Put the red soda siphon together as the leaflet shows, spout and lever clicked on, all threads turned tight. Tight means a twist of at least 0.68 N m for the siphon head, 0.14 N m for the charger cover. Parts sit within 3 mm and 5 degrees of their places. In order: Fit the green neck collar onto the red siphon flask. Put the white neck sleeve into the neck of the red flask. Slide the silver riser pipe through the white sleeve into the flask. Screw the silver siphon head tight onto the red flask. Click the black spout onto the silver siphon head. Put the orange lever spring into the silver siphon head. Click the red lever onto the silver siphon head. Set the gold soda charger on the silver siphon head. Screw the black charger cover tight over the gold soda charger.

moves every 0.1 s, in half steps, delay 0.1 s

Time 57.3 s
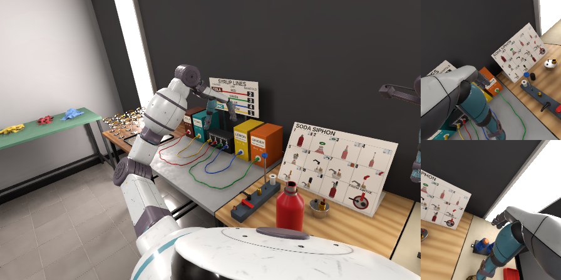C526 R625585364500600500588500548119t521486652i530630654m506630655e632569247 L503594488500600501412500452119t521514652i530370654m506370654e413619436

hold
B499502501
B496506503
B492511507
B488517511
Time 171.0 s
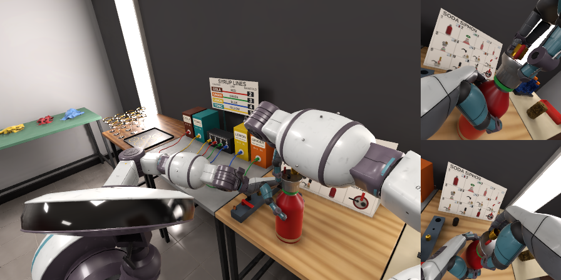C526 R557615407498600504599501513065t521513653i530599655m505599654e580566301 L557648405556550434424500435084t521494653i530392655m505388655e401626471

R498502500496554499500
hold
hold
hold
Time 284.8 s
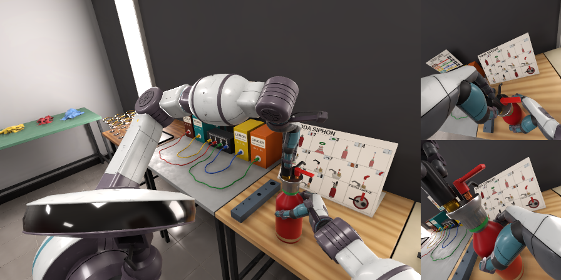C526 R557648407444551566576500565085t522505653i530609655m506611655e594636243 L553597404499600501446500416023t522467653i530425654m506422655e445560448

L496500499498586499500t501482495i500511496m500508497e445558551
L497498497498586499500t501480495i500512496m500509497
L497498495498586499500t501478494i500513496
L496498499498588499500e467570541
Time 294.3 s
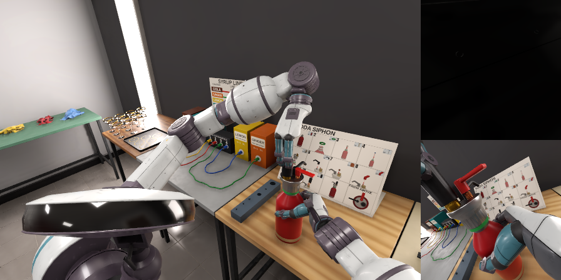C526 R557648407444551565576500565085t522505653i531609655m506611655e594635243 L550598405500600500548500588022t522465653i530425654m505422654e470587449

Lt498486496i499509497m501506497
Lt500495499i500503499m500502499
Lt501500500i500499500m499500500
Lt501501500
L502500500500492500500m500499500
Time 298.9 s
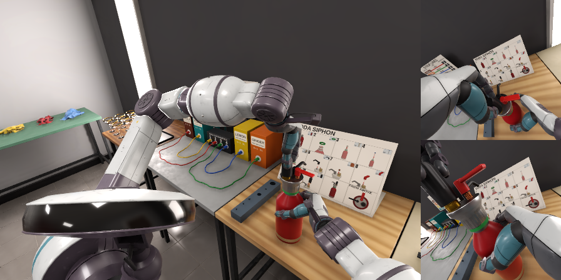C526 R557648407444551566576500565085t521505653i530609655m505611654e594635243 L552598404499600501438500421023t522466653i530424654m505422654e442563451

L497500497498582499500t501480494i499513495m501508497e452562547
L498498499498582499500
L496498499498582499500t501481495
L496498499498582499500e477564533
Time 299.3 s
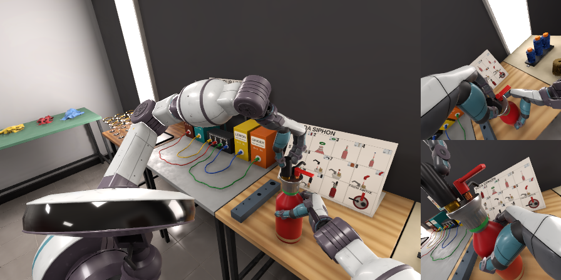C526 R557648407444551566576500565085t521505653i530609655m505611654e594635243 L552598403499600501405500467023t522466653i530424654m506422654e435576459

L496498499496582499500
L496498499496574499500
L496498501498564499500e508546515
L496498501498558499500
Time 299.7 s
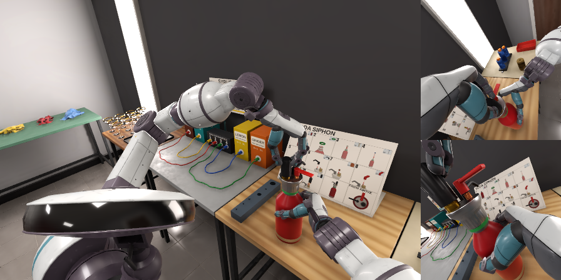C526 R557648407444551566576500565085t521505653i530609655m505611654e594635243 L551598403500600501402500521023t522466653i530424654m506422654e435587463

L496498501498556500500
L498500500498554500500
L498500500499554502500e535530500
L498500500499554502500
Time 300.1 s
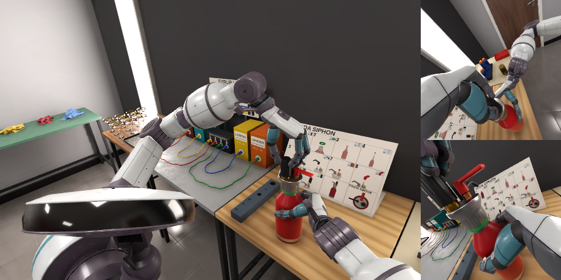C526 R557648407444551566576500565085t521505653i530609655m505611654e594635243 L550598403501600500418501557023t522466653i530424654m506422654e440594464

L496500501500554502500
L496500501500554500500e543520491
L498500500500554500500
L499500502500554502500
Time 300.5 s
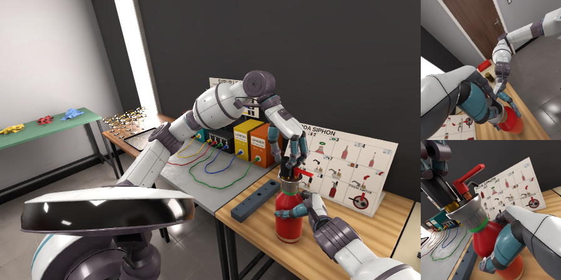C526 R557648407444551566576499565085t521505653i530609655m505611654e594635243 L550598403501600500445501583023t522466653i530424654m506422654e449599462

L499500502500554502500t499484496i500510497m500507497e555512482
L499500502500554502500t498488497i500507498
L498500500500554502500t498487497i500508498e554504478
L499502502500554502500t498485496i499509498m501508497
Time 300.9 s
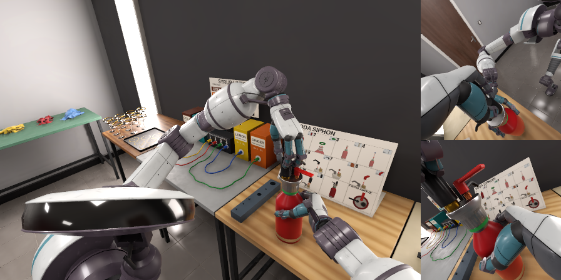C526 R557648407444551566576499565085t522505653i530609655m505611654e594635243 L549598404501600500480501598021t523465653i530425654m505422654e459602459

L499500502500554502500t497483495i499509497
R500500500500500500500 L502500500500484500500t497482495i499510497m501509497e485496506
L501500498t496482495
hold
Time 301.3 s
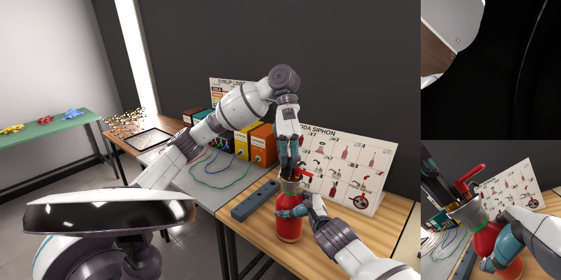C526 R557648407445551566576499565085t523505653i530609655m505611654e594635243 L550598404501600500490500599021t522465653i530426654m505421655e460601458

hold
L506500499500500500500
L504500499500502500500t500488497i500504498m501509496
L499500502500508500500
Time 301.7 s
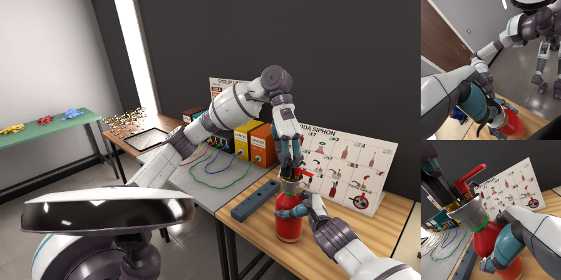C526 R557648407444551566576500565085t522505653i530609655m505611654e594635243 L550598404501600499488501599021t521465653i530427654m505421655e460601458

L499502502500512500500
L500500500500514500500t499488497
L502500500500514500500t499487497i500505499
L500500500500516502500t498485496i500507498m501509496
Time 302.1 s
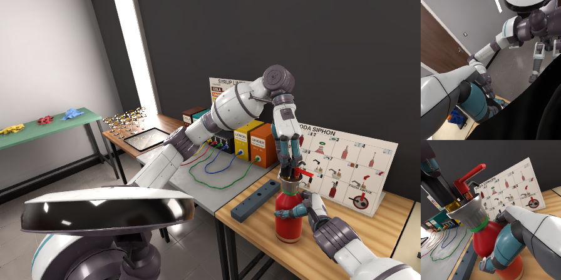C526 R557648407444551566576499565085t522505653i530609655m505611654e594635243 L549598404501600499496501600021t522465653i530426654m505421654e462602457

L500500502500516502500t498483495i499509497m501510496
L500500500500516500500t497482495
L500500500500514500500
L500500500502510500500
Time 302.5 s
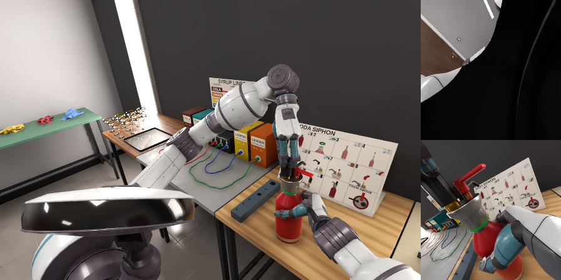C526 R557648407445551566576499565085t522505653i530609655m505611654e594635243 L549598404501600499506501600021t524465653i529425654m505422654e466603456

L500500500502508500500
R500500500500500500500 L500500500500498500500
Lt494483495m501510496
hold
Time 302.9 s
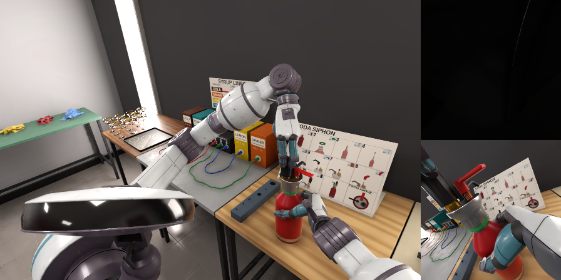C526 R557648407445551566577499564085t522505653i530609655m505611654e594636243 L549598404501600499507500600021t524465653i529425654m505422654e466603456

hold
hold
Rt500532498m502489499 L500500500500506500500
L500500500500510500500
L500500500500512500500t493483495i500509497
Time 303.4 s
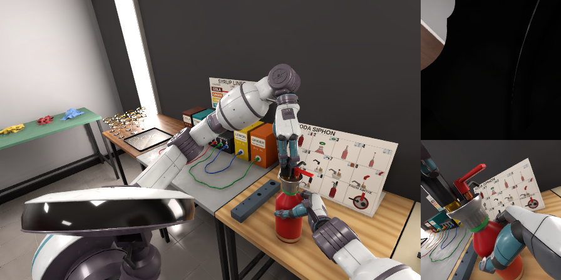C526 R557648407445551566577499564085t522505653i530609655m506611654e594636243 L549598404501600499509501600021t524465653i529425654m505422654e466603455

L500500500500512500500
hold
hold
Rt500524499i499487500m501492500 Lt494487496i500507498m501508497
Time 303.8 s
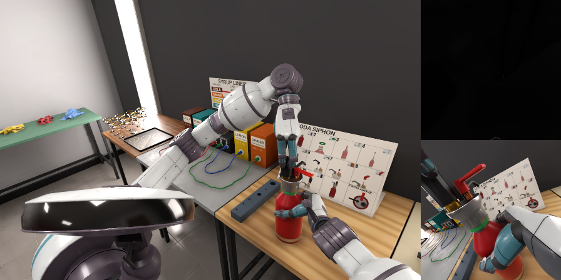C526 R557648407445551566577499564085t522505653i530609655m506611654e594636243 L549598404501600499514501599021t524465653i530425654m505422654e468603455

Rt500508500i500495500m500497500 Lt498496499i500502499m500503499
Rt500499500i500501500m500501500 Lt500501500i500499500m500499500
hold
Ri500501500m500501500 Lt499500500i500499500m500499500
Rt500500501m500501500 L500500500500502500500t499501500i500499500m500499500
Rt500498500i500502500m500503500 Lt499503500i500497500m500497500
Rt500494500i500508500m500507500 Lt498507500i500491501m500492500
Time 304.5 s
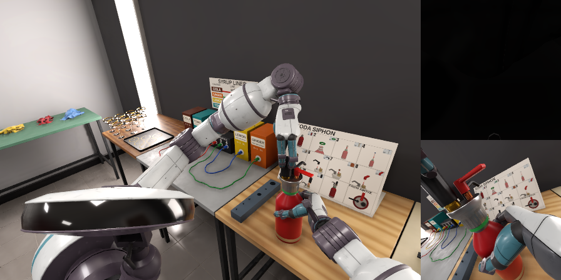C526 R557648407445551566577499564091t522502654i530612654m506614654e594635243 L549598404501600499516500599026t524468653i530423654m505419654e468603454

Rt500491500i500513500m500509500 Lt497509500i500490501m501491500
Ri500510500m500508500 Lt498505500i500492500m501494500
Ri500504500m500504500 Lt499500500i500496500
Li500498500
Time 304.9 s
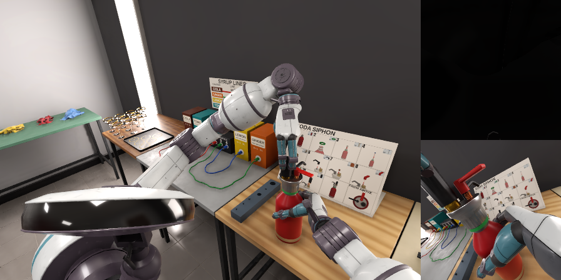C526 R557648407445551566576499564110t522492654i530624655m506623655e594635243 L549598404501600499516500599042t522474653i530412655m506411654e468603454

Ri500499500
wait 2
R513490486 L500478500
R526476471 L498452500
R540462453 L494432501500496500500
R546456443 L486432503500490500500e488454495
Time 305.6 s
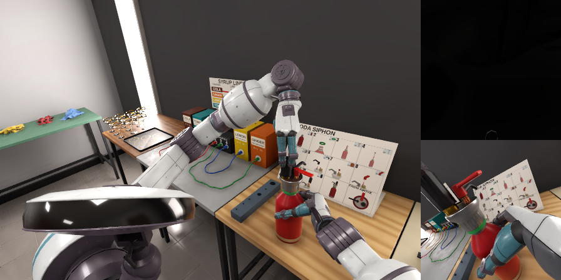C526 R560646403445551566577499564110t522493654i530623655m506623655e592632237 L549592405501600499515501599041t522473653i530412655m506411654e469599453

R550454436e478460427 L480448511500478500500
R547456433e472460422 L475466517500468502500
R545452423 L470476520500462500500
R540462414 L468486518500460500500
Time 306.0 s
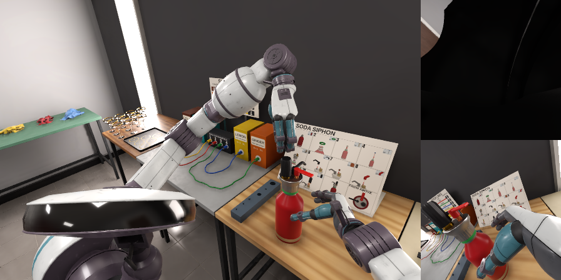C526 R570636390445551566577499564110t522493654i530623655m506623655e586625221 L545582407500600500499500600041t522473653i530412655m506411654e461592456

R539460416 L468484518500460500500
R533464428 L468482518500460500500
R522478449 L466482519500460500500
R513488470 L466482521498460500500
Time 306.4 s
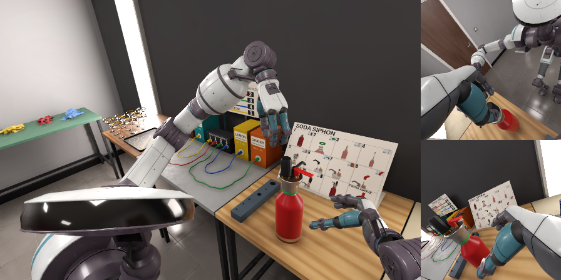C526 R577629373445551566577499564110t522493654i530623655m506623655e579623206 L538579411500600500470500595041t522473653i530412655m506411654e448591461

R505494488 L466484521498462500500
L468486520500462500500
R500500502 L471486517500466500500
L476486512500472498500e446486507
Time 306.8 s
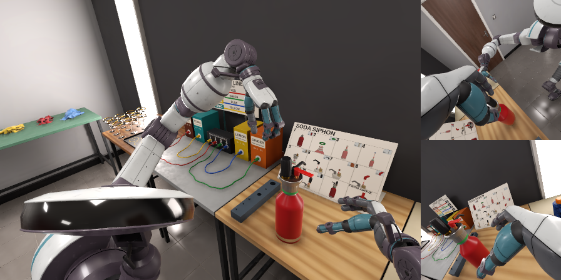C526 R578628371445551566576499564110t522493654i530623655m506623655e578623205 L532576415500600500445500584041t522473653i530412655m506411654e436590464

L485492508500482498500e466492504
L491496504500490500500e484496502
Le494502501
L500500502
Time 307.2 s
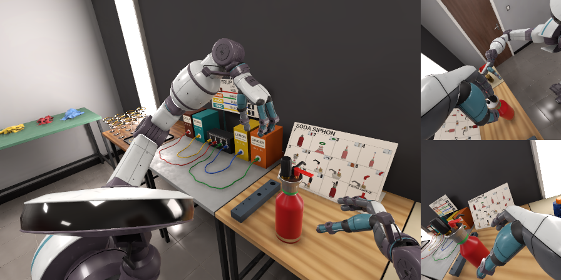C526 R577627371445551566576499565110t522493654i530623655m506623655e578623205 L529574416500600500436500577041t522473653i530412655m506411654e431588465

L500500500500500500500
hold
hold
hold
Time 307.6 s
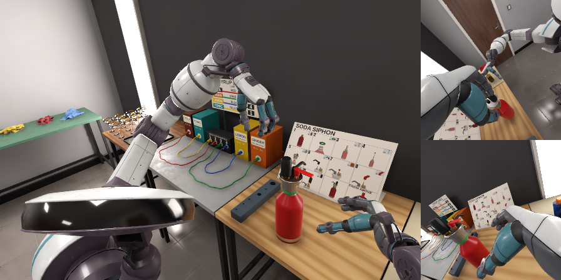C526 R577628371445551566576499565110t522493654i530623655m506623655e578623205 L529574416500600500436500577041t522473653i530412655m506411654e431588465

hold
hold
hold
hold
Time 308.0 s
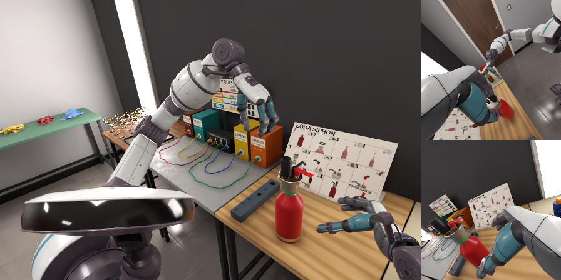C526 R577628371445551566576499565110t522493654i530623655m506623655e578623205 L529574416500600500436500577041t522473653i530412655m506411654e431588465

hold
hold
hold
hold
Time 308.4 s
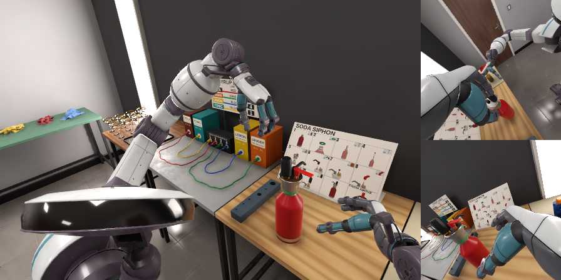C526 R577628371445551566576499565110t522493654i530623655m506623655e578623205 L529574416501600500436500577041t522473653i530412655m506411654e431588465

done
